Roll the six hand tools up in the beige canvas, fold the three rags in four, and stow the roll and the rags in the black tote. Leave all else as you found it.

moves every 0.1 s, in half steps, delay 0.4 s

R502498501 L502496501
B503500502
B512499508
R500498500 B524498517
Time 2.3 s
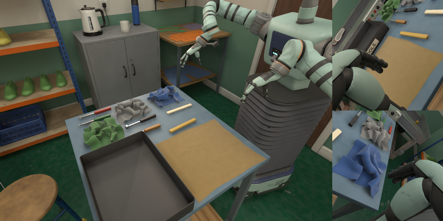C537 R530603490500600500404500473081t513490603i518589604m503590605e567541568 L581598399500600500596500527080t513510603i518411604m503410605e642577346

B535497525
B545496531
B552496535
B556496538
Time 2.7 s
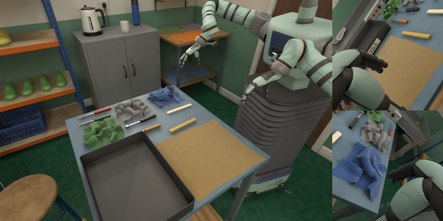C537 R527602487500600500404500472081t513490603i518589604m503590605e564541566 L580597397500600500596500529080t513510603i518411604m503410605e641577345

B558496540
B557496540
B554497538
B549497533
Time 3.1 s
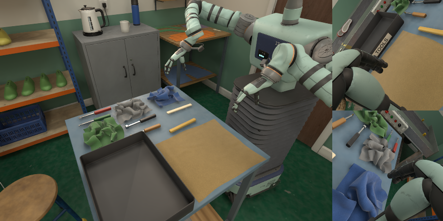C537 R505603469500600500407500462081t513490603i518589604m503590605e538541553 L567598384501600500593499538080t513510603i518411604m503410605e635578339

B541497528
L506496503 B530497521
B519498513
B508499506
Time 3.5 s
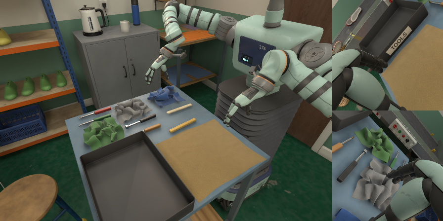C537 R482603441500600500413500451081t513490603i518589604m503590605e499541526 L554598366501600500587499550080t513510603i518411604m503410605e627577329

hold
hold
hold
hold
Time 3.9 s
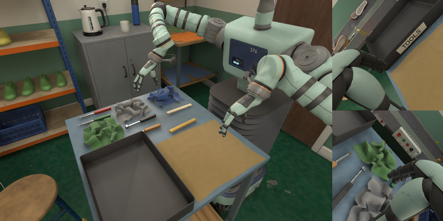C537 R474603431500600500415500447081t513490603i518589604m503590605e489540518 L550598359501600500584499554080t513510603i518411604m503410605e625577326

hold
hold
hold
hold
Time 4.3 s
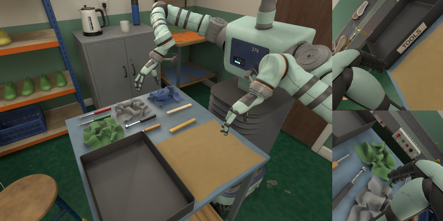C537 R476603432500600500415500447081t513490603i518589604m503590605e488541517 L551598360500600500584500554080t513510603i518411604m503410605e624577326

E492506
E471522
E446541
E434550
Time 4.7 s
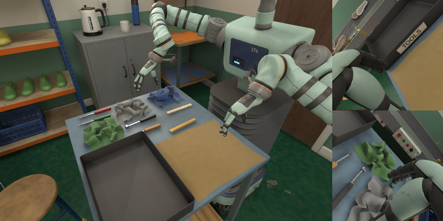C537 R475603432500600500415500447081t513490603i518589604m503590605e488541517 L550598359500600500584500554080t513510603i518411604m503410605e624577326

E444542
hold
hold
hold
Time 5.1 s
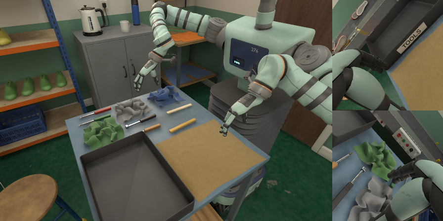C537 R475603432500600500415500447081t513490603i518589604m503590605e488541517 L550598359500600500584500554080t513510603i518411604m503410605e624577326

hold
hold
hold
hold
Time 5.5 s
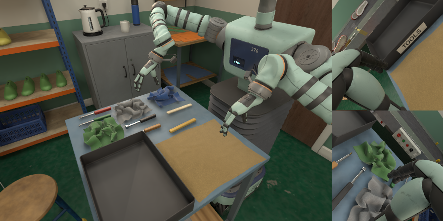C537 R475603432500600500415500447081t513490603i518589604m503590605e488541517 L550598359500600500584500554080t513510603i518411604m503410605e624577326

R498498503500504500500t500505501i500495501m500494500 L495498504500504500500t500495501i500505501m500506500
R492498505500508500500t500511501i500489501m500489500 L487500509500508500500t500489501i500511501m500511500
R487498506497510501500t500511501i500487501m500488500 L479502515500514500500t500489501i500513501m500512500
R481498507497514501500t500512500i500489500m500488500 L473502521500520500500t500488500i500511500m500512500
R476498511497520501500t500511500i500489500m500488500 L465504525500524500500t500489500i500511500m500512500
R474498512496524500500t500511500i500490500m500488500 L457506527499528502500t500488500i500510500m500512500e453546518
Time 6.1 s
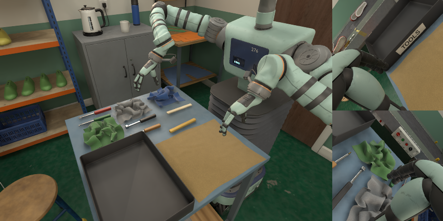C537 R474603432500600500414500449081t513493604i518585605m503586605e488541517 L549598360500600500586500552080t513507604i518415605m503414605e624578326

R471498512496526500500t500505500i500498500m500498500 L453506529499532502500t500495500i500502500m500502500e450550523
R468498513494526501500t501518498i500490499m500495499 L452506531500532500500t501482498i500510499m500505499e449546525
R468498513496526502500t500502500i500498500m500498500 L451506533502532501500t500498500i500503500m500502500
R468498513497526501500t500509498i500491498m500494499 L451506533501532503500t500491499i500508499m500506500
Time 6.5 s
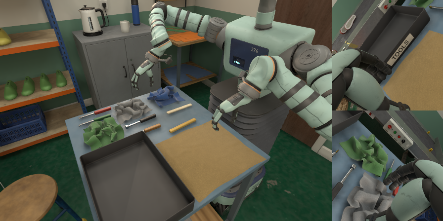C537 R470603434500600498408499460050t513507605i518570606m503570605e488541517 L542600364501600500593499537050t513493605i518430606m503430605e617583327

R469498511496526500500t500495500i500502500m500499500 L452506531499532502500t499505500i500498500m500501500
R469498511494526501500 L453506529500534500500
R471498512496526502500t500495501 L452506531502534501500
R470498514497526501500 L452506531501532503500e454526535
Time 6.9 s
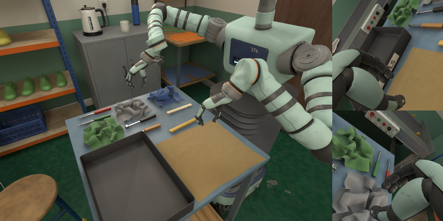C537 R462603436499600495402498479034t513518604i518563605m503565605e488542517 L531602371501600500599499513033t513482604i518437605m504435605e606592332

R468498513496526500500 L452506531501532503500e455524538
R469498511494528501500 L452506531499532502500e456516536
R469498511496528502500 L452506531499532502500e454508535
R471498512497526501500 L452506531502532501500e454506535
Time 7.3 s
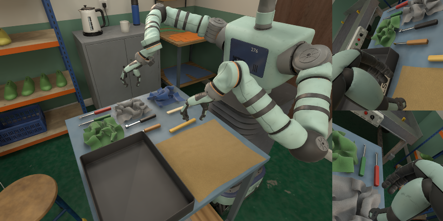C537 R455604439498600492400498499037t513514604i518564605m503564605e487542516 L520604377501600500599499488037t512485604i518436605m504436605e596597338

R471498512497526501500 L452506531502532501500e456502536
R469498511496526502500 L453506529499534502500e456498536
R469498511494526501500 L455504530499534502500e455494538
R471500512494526501500 L455506530501532503500
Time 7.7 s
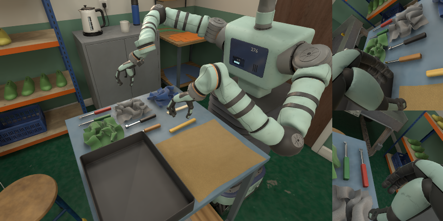C537 R447604441496599489402498520038t513514605i518564605m503564605e487543513 L508606384501600500593499464037t512486604i518436605m504436605e586600346

R471498512496526502500 L453508529501530503500
R470500510497526501500 L453512529499530502500
R470502507496524502500 L457524527499528502500
R471508505495520504500 L461536525501526503500
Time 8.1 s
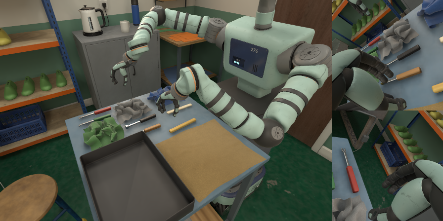C537 R440604444493599486408499540038t513514605i518564605m503564605e486544511 L497608391501600500581499441037t512486604i518436605m504436605e575600354

R475510503495518504500 L466546521501522503500e471490534
R476510501495516504500 L468550517499518502500e475484529
R480510502495514504500 L474544514499514502500
R486508500497512505500 L481534512499512502500
